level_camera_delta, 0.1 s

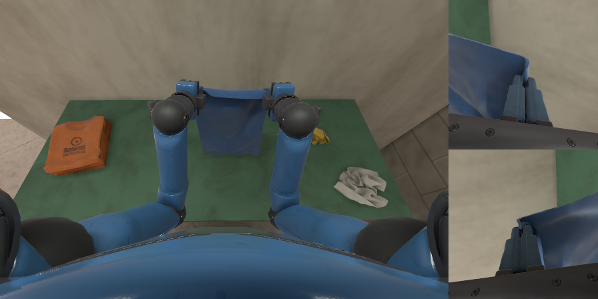R 150 410 443, -3 47 88, 2 88 -47, 3. L -84 409 449, 15 47 87, 8 -88 46, 6. Base. Head 0 60. Camera 1749, 0 87 50, 100 0 0

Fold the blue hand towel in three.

R501500500500500500497 L501500500500500500501 B500500500
